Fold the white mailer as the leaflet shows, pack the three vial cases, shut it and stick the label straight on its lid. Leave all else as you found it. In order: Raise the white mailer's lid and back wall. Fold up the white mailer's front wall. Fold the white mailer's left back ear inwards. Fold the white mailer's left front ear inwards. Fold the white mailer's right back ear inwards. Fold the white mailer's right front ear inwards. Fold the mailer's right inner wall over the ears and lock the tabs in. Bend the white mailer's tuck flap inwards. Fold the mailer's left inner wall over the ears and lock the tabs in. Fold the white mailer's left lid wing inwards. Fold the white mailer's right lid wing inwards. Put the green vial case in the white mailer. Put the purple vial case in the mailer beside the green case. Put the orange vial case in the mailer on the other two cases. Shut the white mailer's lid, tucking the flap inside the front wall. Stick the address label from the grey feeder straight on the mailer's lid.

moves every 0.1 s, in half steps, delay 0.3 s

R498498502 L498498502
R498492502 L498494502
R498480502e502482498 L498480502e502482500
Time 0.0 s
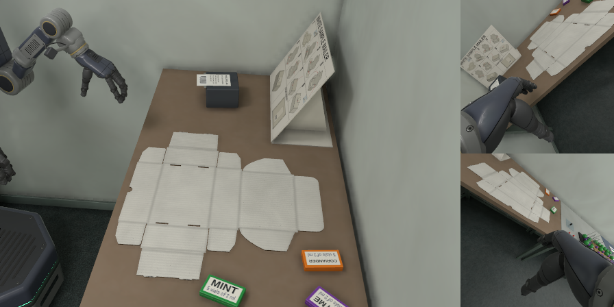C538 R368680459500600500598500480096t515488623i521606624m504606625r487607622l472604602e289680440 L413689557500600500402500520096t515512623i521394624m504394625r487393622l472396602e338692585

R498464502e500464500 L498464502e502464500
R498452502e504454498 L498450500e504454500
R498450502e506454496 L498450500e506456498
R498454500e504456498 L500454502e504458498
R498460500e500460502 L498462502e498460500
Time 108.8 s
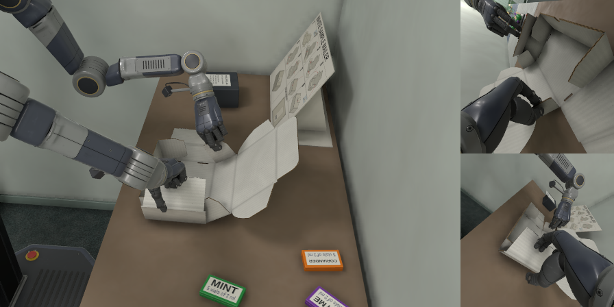C538 R471693455518598508513490599056t515511624i523583625m506582625r490540566l479539560e418590393 L500704518544590497508500600000t515463624i521451625m508451625r491460562l479461556e408671552

Lt504471487r500500497l500499498
hold
Ri501500500
Li496515493r499499499l500499498
L496498500
L486502501
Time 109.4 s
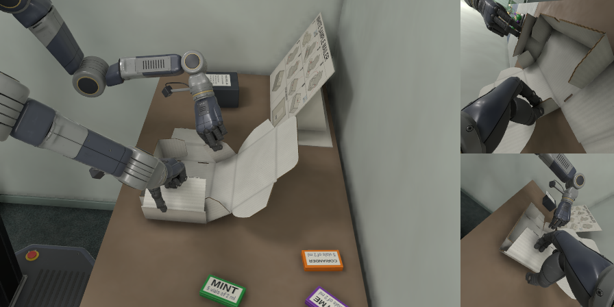C538 R471693455518598508513490599056t515511624i523582625m506582625r490540566l479539560e418590393 L500704518544590497508500600000t515463624i523451625m506451625r491460558l479460553e408671552

L476504501t503470486i495513494r500499499l500499499
L472506502
L472508502
L472510502i497516492r500498499
L472512504
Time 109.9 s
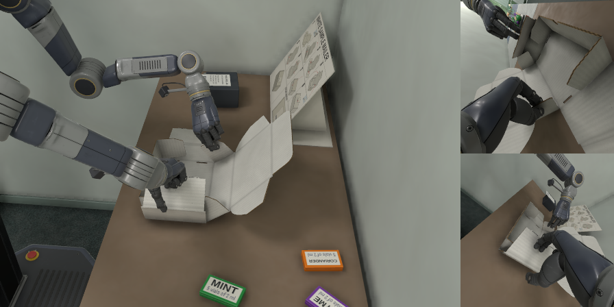C538 R471693455518598508513490599056t515511624i524582625m506582625r490540566l479539560e418590393 L496704519544590497507500600000t514463624i521451625m506451625r490459557l478458551e405673552

L470516504
L472520502i495515493m499512493
Ri499502500 L474522502
L474524502
L476526501
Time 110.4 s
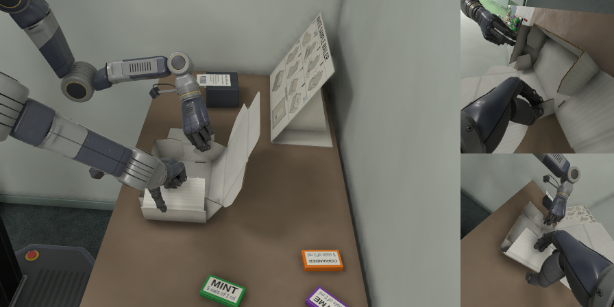C538 R471693455518598508513490599056t515511624i524582625m506582625r490540566l479539560e418590393 L489706519545589497507500600000t514463624i525451625m505452624r490457556l478458551e399676552

L480528501
L488520501
L494514500t505470486m500511495
hold
Ri501502500
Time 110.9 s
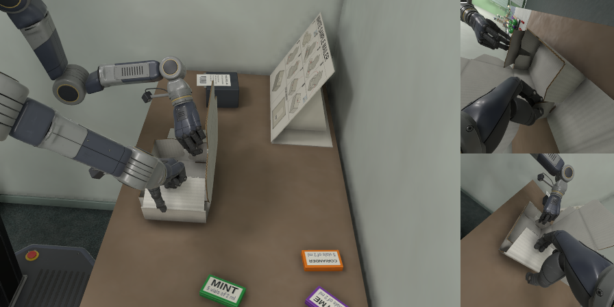C538 R471693455518598508513490599056t515511624i523582625m506582625r490540566l479539560e418590393 L485709519545589497507500600000t514463624i526450626m505452624r490457556l478458551e393678552

hold
L496510500t505470486i493517492
L494512500
Ri500501500 L494512500
hold
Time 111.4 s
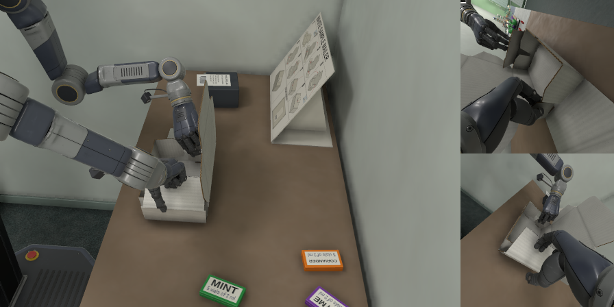C538 R471693455518598508513490599056t515511624i524583625m506582625r490540566l479539560e418590393 L485710519545589497507500600000t514463624i525450626m505452625r490457556l478458551e393678552

L498508502
hold
R498500504
R499506520496496498500
R498512536492492498500i500500501
R498518540488490497500
R500522536488490495500
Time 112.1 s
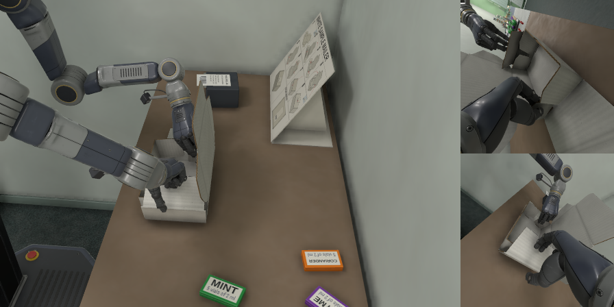C538 R471693457518598507512491599056t515511624i524583625m506582625r490540566l479539560e419590395 L484710519545589497508500600000t514463624i522450626m505452625r490457556l478458551e393678552

R500528528490492495500i501501500
R499536516492494496500
R498540502492498496500
R496542492492500498500i501499500
R497542486492502498500i501499500
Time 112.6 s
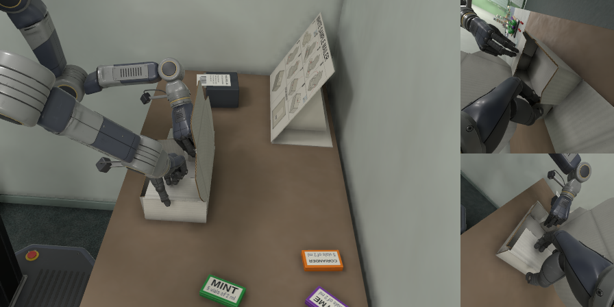C538 R472700465522598499504500600056t515511624i523583626m506582625r490540566l479539560e426592403 L484710519545589497508500600000t514463624i522450626m505452625r490457556l478458551e393678552

R497536484494502500500
R497522486i501498500
R500510492496500500500
R500502496i500497500
hold
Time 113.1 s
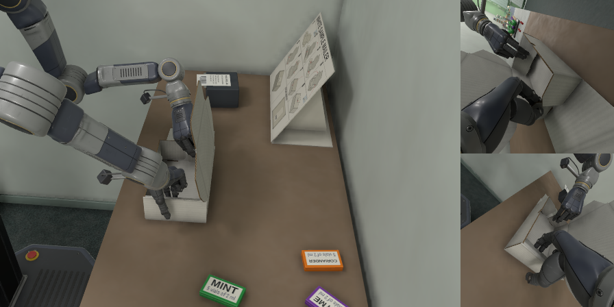C538 R471708462522597495505504600057t515511624i524584626m506583625r490540566l479539560e428597404 L484710519545589497508500600000t514463624i522450626m505452625r490457556l478458551e393678552

Rt501507500i496501500m498493500
Rt503522500m497492502
Rt503527498m498499500
Rt504533492i500492500m500496499
Rt505532488i501491501m500489500
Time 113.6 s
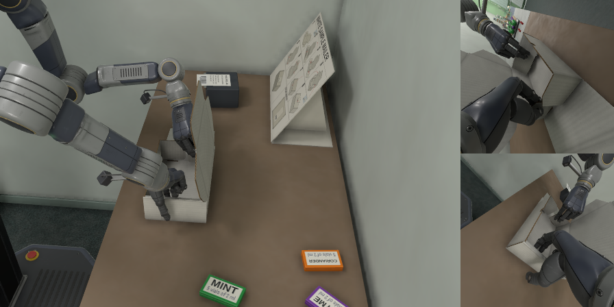C538 R471708462522597494505505600043t517524625i521584626m504580627r490540566l479539560e428597405 L484710519545589497508500600000t514463624i522450626m505451625r490457556l478458551e393678552

Rt505530486i502484498m499491502
Rt504530483i502484498
Rt503530481i501484497
Rt502530480i502484497m500493499
Rm500492499
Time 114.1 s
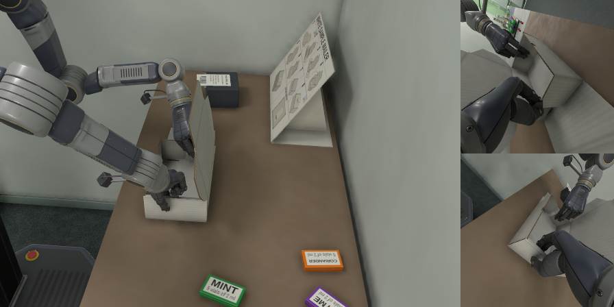C538 R471709461522597494505505600016t521547620i523579626m503578629r490540566l479539560e428597405 L484710519545589497507500600000t514463624i522450626m505452625r490457556l478458551e393678552

Rt502528481i501483497
R498500504500500500500m500491499
hold
hold
R500498498504498500500t497511495i497495500m503488496
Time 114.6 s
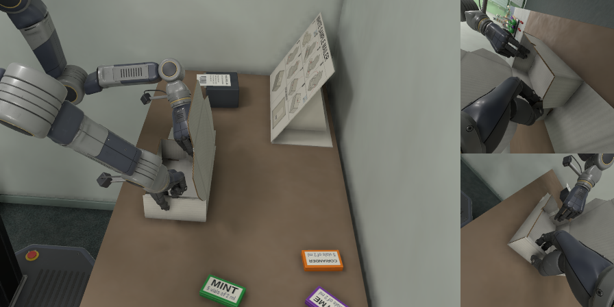C538 R471709461523597494505505600016t521549620i526580626m503579629r490540566l479539560e427597404 L484710519545589497507500600000t514463624i522450626m505452625r490457556l478458551e393678552

R502496494510498499500t496505498i496488498m503480493r500500498l500501498
R500496492514498501500t498518490i496480496m502474489r500500497l501500497
R498494494516496501500t500524485i498479495m500474489l501500497
R498496496516496499500t502528482i499484496m499479492r500500497l501501497
R500496496518496499500i499486497m499480493r500500497l501500498
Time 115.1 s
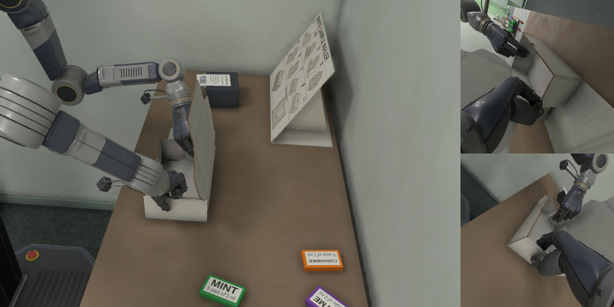C538 R472708461523597502504497600014t519545621i523575625m506574627r490540565l479539558e425601399 L484710519545589497507500600000t514463624i522450626m505452625r490457556l478458551e393678552

R500496496518496499500t502527483l500500498
R500496498518496499500t502526484i499485497r500500497l500500498
R498498500512498499500
R498498502506500500500t502524485r500501497l500501498
hold
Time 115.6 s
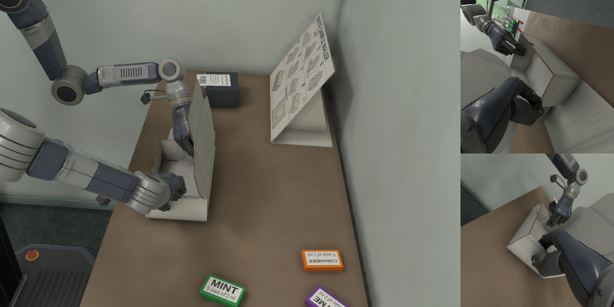C538 R472707460523596519499481598008t520549619i524573625m506572626r490540561l479540554e419610392 L484710519545589497508500600000t514463624i522450626m505452625r490457556l478458551e393678552

hold
Rt502524485i499489497m499483494r499501498l500501498
R500500502
hold
R500506504496502500500t503523485r500502499
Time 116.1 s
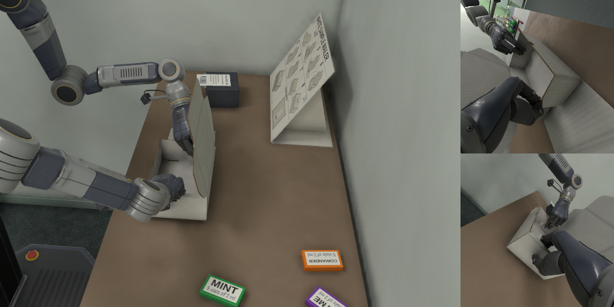C538 R472707460523595522498478598002t520552619i524569625m505569626r490541557l478541552e418612391 L484710519545589497507500600000t514463624i522450626m505452625r490457556l478458551e393678552

R500514504492502500500 Lt504471487i496518492
R498518504490504501500
R498516504488504499500
R498520504486504499500t504524484m500484494 Lt504470486i495515493m500510494
R500526504488504501500
R500528504488504503500t501521488i498486496m501480491
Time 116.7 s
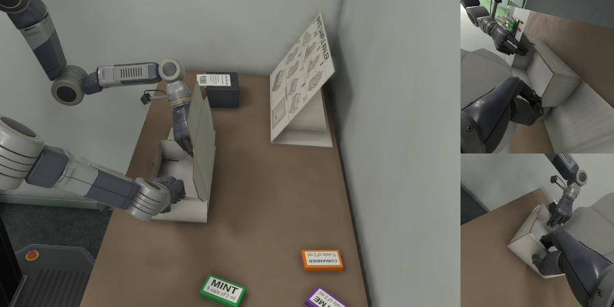C538 R472710460523596516500483599002t519551619i524569624m505569626r490543556l478541551e420611393 L484710519545589497507500600000t514464624i525451625m505452625r490457556l478458551e393678552

R498530504488504503500 Lt506470486i497518492m503509495
R498532504486504501500
R498534504484502501500
R498534504484502503500 Li496516492m498511493
R498534502486504505500
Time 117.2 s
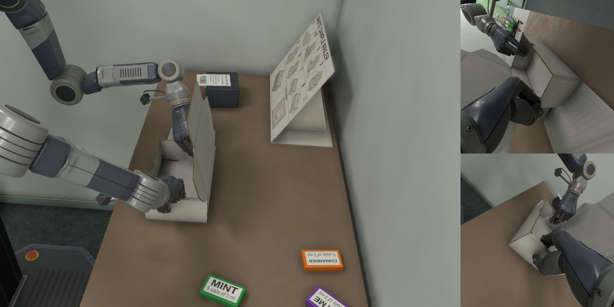C538 R472710460524597509502491600002t519552619i524569624m507569625r490543555l478541551e422607396 L484710519545589497507500600000t513463624i522450626m505452625r490457556l478458551e393678552

R498534502484504505500
R498536502484502503500
hold
R498534500490500505500
hold
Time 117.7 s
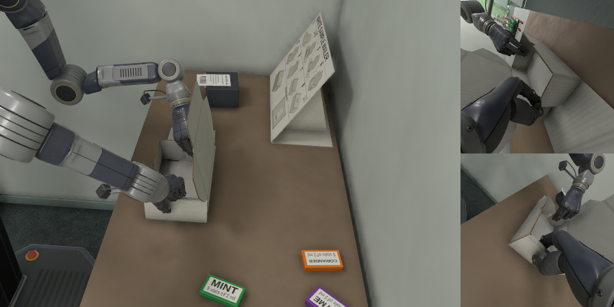C538 R472710460525597500505499600003t519550620i524569624m507568625r490543553l478541550e425603400 L484711519545589497507500600000t513463624i522450625m507452625r490457556l478458551e393678552

hold
hold
R498520508494500504500t500514492i499492498m499488496r500500501 Lt503481493i498511495m498507496
R501506514496500504500t500502499i500499500m500498500 L498502500t501497499i500502499m500501499
R501498518498500504500t500499500i500502500m500501500r500500499 L498500500t500501500i500499500m500499500
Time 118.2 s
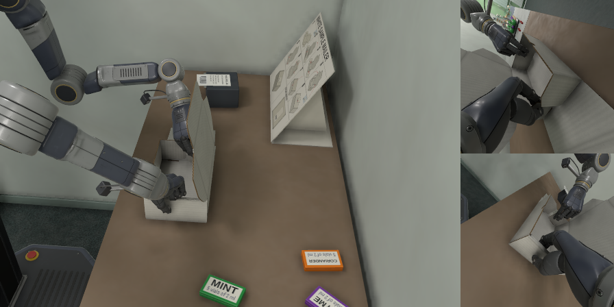C538 R472710460525597499504500600003t519550620i524568624m507568625r490543553l478541550e425602400 L484711519545589497507500600000t513463624i522450625m507452625r490457556l478458551e393678552

R501490516500500502500t500499499i500504500m500503500r500500499 L496496502t500503500i500498500m501497500
R497486512t500498499i500504500m500504500 L490484501t500503500i500497500m501496500
R496484508t499491501i500507501m500507500r500499502l500499501 L484470501t500505499i499492499m501491500r500501501l500501501
R496478502t498470503i500515501m500514500r500498506 L478452501t501512500i500485500m500484501r500501502
R496466500t497468504i500516501m499514500r499500507l500499504 L474438502t501510500i501487500r500502506l501502505
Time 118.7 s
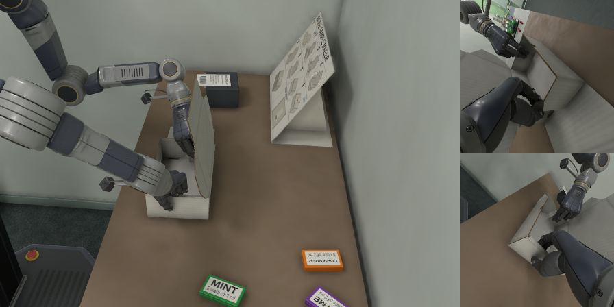C538 R473709463523597499504500600010t519546620i524571624m507571625r491542553l478541550e426600402 L484710519544590497507500600005t514467624i522447626m507449624r490457556l478458551e392678552

R498448500i500510500m499508500r499499506l501499504 L468426502t501506500i502492500r500501504l500501504
R500438500t498488501i500502500m499501500r499501505l501499506 L466422504t501499500m499497500r500503504l501501506
R498460500i500496500r500499505 L478448503t500496500r500502503l500501504
R496486500r500499504l500500504 Lr500501503l501501503
R498500500t500499500r500499503l500500502 Lr500500502
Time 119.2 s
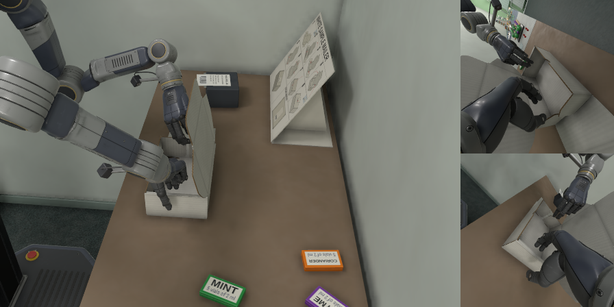C538 R473697464523597499504500600058t515513624i524587625m506585625r490541561l478540555e425590403 L476692520544590497508500600029t515477624i523433625m507433625r490460561l478460556e392678552

Ll500500501
Lr500499501l500500501
Lr500499501
R496498500 Lr500499501
R494498500 Lr500500501
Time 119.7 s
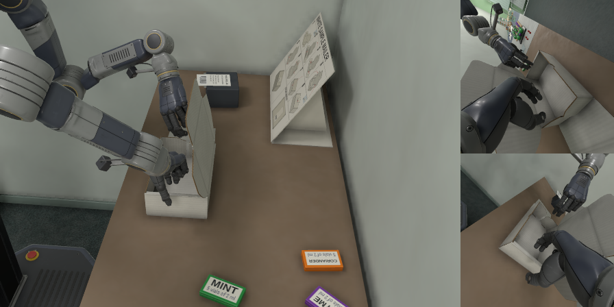C538 R472696463523597499504500600058t515511624i524584625m506584625r490540566l478539559e424589403 L476690520544590497508500600026t515474624i523433625m506433625r490461564l479461559e392678552

hold
R498500500
hold
hold
R480496537502500492500 L491482509492486502500
R462492572501502484500 L485466519486474505500
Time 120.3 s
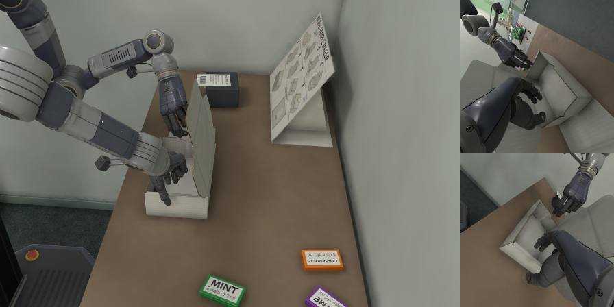C538 R472696463523597499504500600058t515511624i524584625m506584625r490540566l478539559e424588402 L476690520544590497508500600026t515474624i523433625m506433625r491460566l479461560e392678552

R453488587499504480500 L483460523484470505500
R457490585499504480500 L483460523484468505500
R469506576501502482500 L483462523484468507500
R484526561501502484500 L485462521484470507500
R508552534 L485462521484470507500
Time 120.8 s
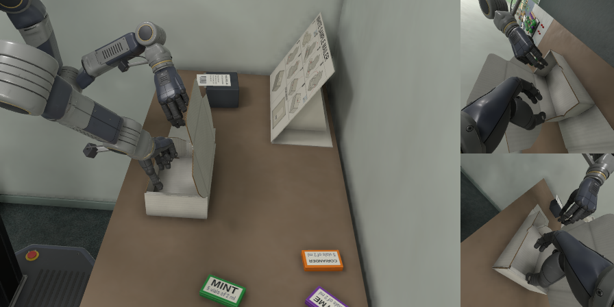C538 R464694480535594498507500600058t515511624i524584625m506583625r490540566l478539559e427588407 L472682524541591496486511598026t515474624i523433625m506433625r491460566l479461560e388679551

R529570510500500496500 L485462521486470505500
R532568498 L485460521486470505500
R526556496 L483460521484468505500
R522546499 L483462521484468507500
R516538501 L483462521484470507500
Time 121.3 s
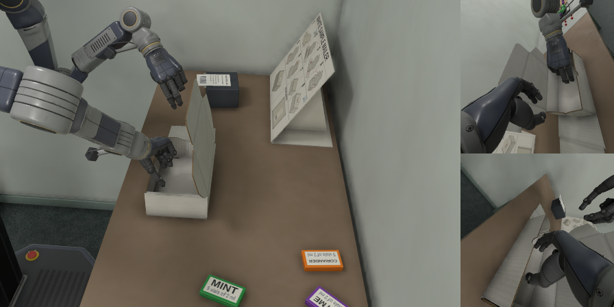C538 R467708489542591498507499600058t515511624i524584625m506583625r490540566l478539559e432605412 L469672530537593494457523587026t515474624i523433625m506433625r491460566l479461560e385680551

R510520499 L485460521484470505500
L487460517484470505500
L494460506486470505500
L504460494486468505500
L517460475486468505500
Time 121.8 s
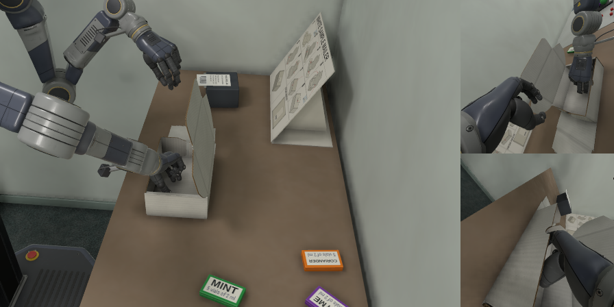C538 R472716489542591498507499600058t515511624i524584625m506583625r490540566l478539559e432614412 L465661535534593490432532566026t515474624i523433625m506433625r491460566l479461560e385680551

R498500500 L526458462486470505500
L530458458486470505500
L528460458484468503500
L528458458484468503500
L528458460486468505500
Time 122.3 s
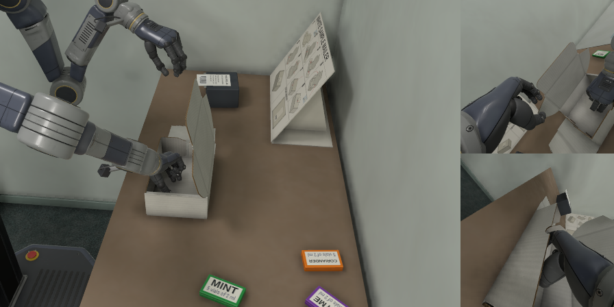C538 R472716489542591498507499600058t515511624i524584625m506583625r490540566l478539559e432614412 L470650529533594488415535539026t515474624i523433625m506433625r491460566l479461560e394677549

L528458460486468505500
L526462462486470503500
L515476477490482501500
L502490492
hold
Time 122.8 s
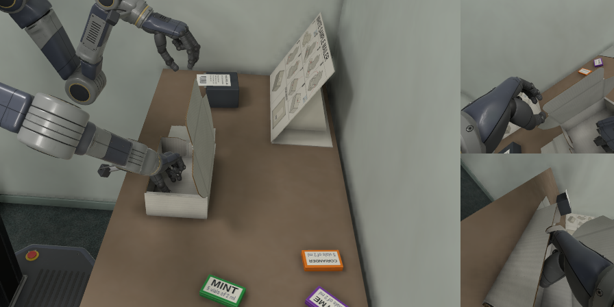C538 R472716488542591498507499600058t515511624i524583625m506583625r490540566l478539559e432614412 L478639518533593485406535507026t515474624i523433625m506433625r491460566l479461560e408671542

hold
R498500500
R498506500
R498510500 L498500500
R500516498500500500500
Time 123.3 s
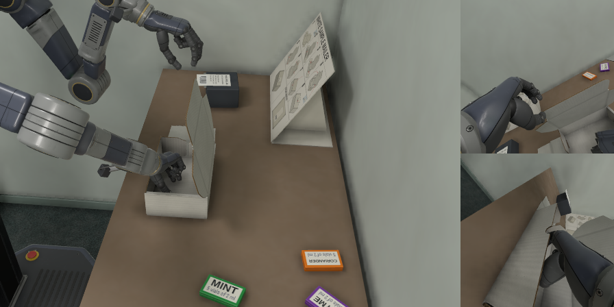C538 R471716489542591498507499600058t515511624i524584625m506583625r490540566l478539559e432614412 L479638516534593484406535504026t515474624i523433625m506433625r490460566l479461560e409670542

R500520498
R500522496
R502524496i502502501
R502524496i503502501
R502526496
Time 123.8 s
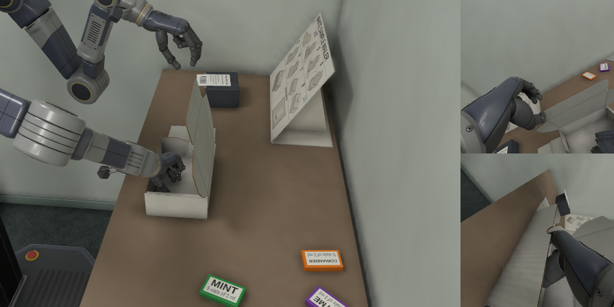C538 R471717489543590500507497600057t514511624i522582625m506583625r490540566l478539559e431617411 L478638516534593484406535504026t515474624i523433625m506433625r490460566l479461560e409670542

Rt501500500i504503501
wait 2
Ri505504502 L508518500500500502500
L512538499
Rt501500501i505505502 L512546499500500502500
L512546501
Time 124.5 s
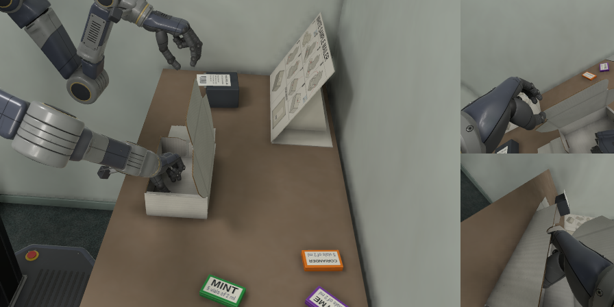C538 R471717489543591500507496600057t515510624i522582625m506583625r490540566l478539559e431617411 L479638516534593484406535504026t515474624i523433625m506433625r491460566l479461560e408671542

Ri505506501 L512548501
L512546501
Rt501499500i505507500 L508528502
hold
Ri506507500
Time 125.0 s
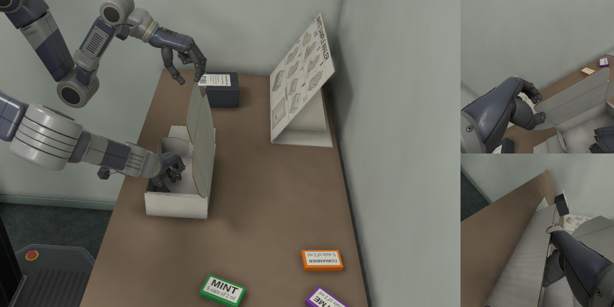C538 R471717489543590501507495600056t515511625i523581626m506583625r490540566l478539559e430618410 L482652516533593484406534504026t515474624i523433625m506433625r491460566l479461560e399676544

hold
Ri505507500
hold
Rt500498499i505508500 L504500502
L506500504
hold
R498530498
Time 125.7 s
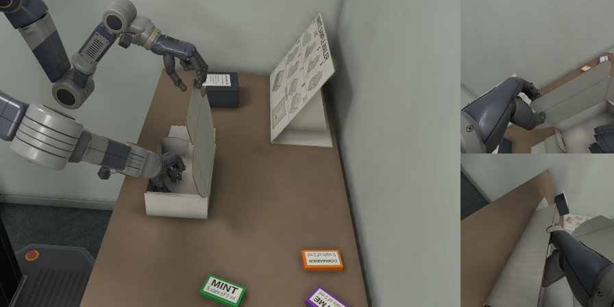C538 R472717489543590501507496600057t515511625i524582625m506583625r490540566l478539559e430618410 L482653516533593484406534504026t515474624i523433625m506433625r491460566l479461560e398676544

hold
Rt501499501i505508501
Lt500496500i500504500m500505500
hold
Ri505509501 Li500504500m500505500
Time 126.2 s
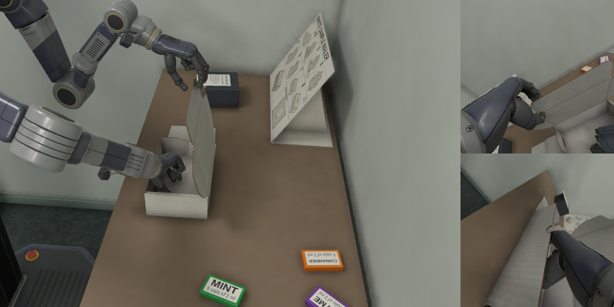C538 R472717489543590501507495600058t515510624i524583625m506583625r490540566l478539559e430618409 L483653516533593484406534504026t515473624i523433625m506433625r491460566l479461560e398676544

L502502502t500497500i500504500m500505500
Lt500497500i500504500m500505500
Li500504500m500505500
Lt500497500i500505500m500505500
Ri504510500 Lt500497500i500505500m500505500
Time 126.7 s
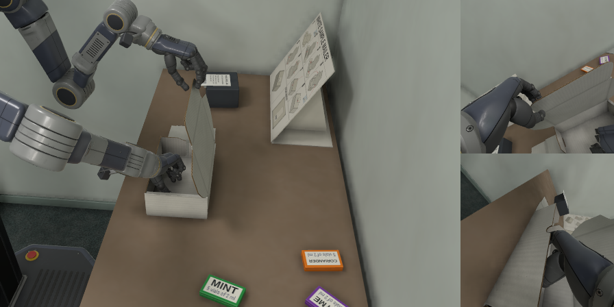C538 R472717489543590501507495600057t515510624i524583625m506583625r490540566l478539559e430618409 L483653516533593484406534504014t515468624i523439625m506440626r491460566l479461560e398676544

Lt500497501i500505500m500506500
Lt500497500i500505500
Lt500496500i500505500m500504499
Lt500494500m500501500
Lt500497499i500501499m500503499
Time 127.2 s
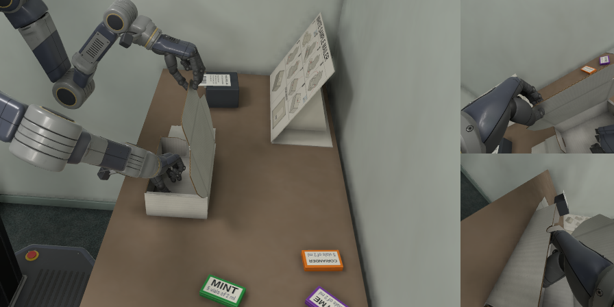C538 R471717489543590501507495600057t515511624i523583625m506583625r490540566l478539559e430618410 L482653516533593484406534504003t515464625i524446626m506448626r491460566l479461560e398676544

Lt501490496i499504498m499506497r500499498l500500498
Lt502483493i498508496m499510494r500500497l501500497
Rt502498500 Lt502481492i498509496m499511494
Ri505511500 Lr500500497l501499497
Lt502481493r500500497
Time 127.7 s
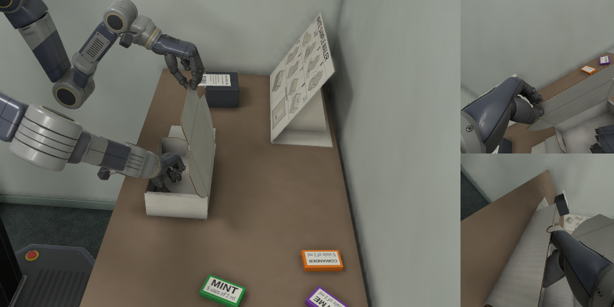C538 R471717489543590501507495600057t515511624i523583625m506583625r490540566l478539559e430618410 L483653516533593485406534504000t515462624i524448625m506449625r491460564l479461558e398676544

Li497508497l500500498
Lr499500497l500500498
Rt502497500
Lr500499497l500499498
Le495500478
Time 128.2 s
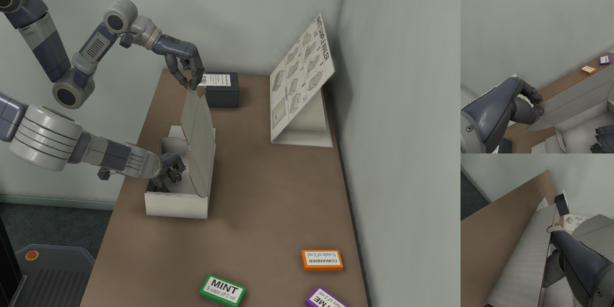C538 R471717489543590501507495600057t515511624i523583625m506583625r490540566l478539559e430618410 L483653516533593485406534504000t515462624i523449625m508449625r491460560l479460554e398676544

Ri506511500 Le490500461
Lr499499499l500499498e489500457
Le491498458
Le492496460
Lm497511494r500498499e489494459
